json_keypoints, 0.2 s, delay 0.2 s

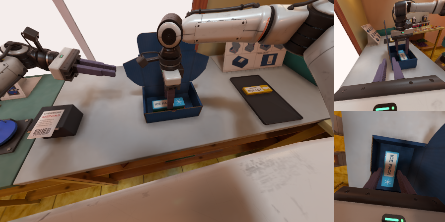R 454 -101 63, 0 0 -100, 100 -7 0, 57. L 564 100 169, -8 -95 -31, -100 9 -1, 20. Base. Head -14 54. Camera 142 -17 429, 57 -14 -81, -23 -97 0
{"right": {"points": [454.5, -101.7, 183.2, 415.5, -98.6, 63.3, 492.5, -103.8, 63.0]}, "left": {"points": [573.7, 213.6, 206.0, 543.9, 101.7, 168.7, 584.1, 98.1, 169.2]}, "base": [0.0, 0.0, 0.000], "head": [-0.237, 0.942]}

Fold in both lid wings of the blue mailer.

{"right": {"points": [441.2, -198.5, 232.2, 411.3, -159.5, 117.2, 481.6, -164.6, 118.8]}, "left": {"points": [563.0, 178.2, 204.3, 521.1, 66.9, 165.5, 591.3, 61.9, 167.9]}, "head": [-0.239, 0.941]}
